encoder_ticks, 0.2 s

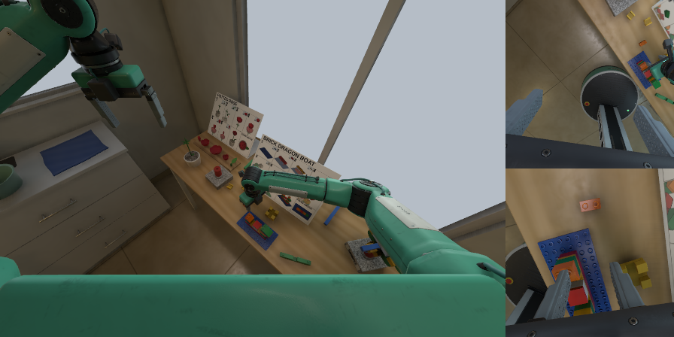R joints 54 17 -86 91 56 -85 32, 503 -1 112, -1 -1 -100, 67 -74 0, 48. L joints 94 55 -64 113 104 -115 62, 491 287 577, 0 0 -100, 0 -100 0, 110. Torso joints 790. Base. Camera 133 2 826, 64 0 -77, 0 -100 0
2662,2242,1071,3079,2680,1086,2411,48,3115,2677,1317,3337,3235,735,2751,110,790,0,0,2048

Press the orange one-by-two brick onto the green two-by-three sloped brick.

2670,2178,1083,2944,2686,1121,2367,48,3115,2678,1318,3338,3236,736,2751,110,790,0,0,2048
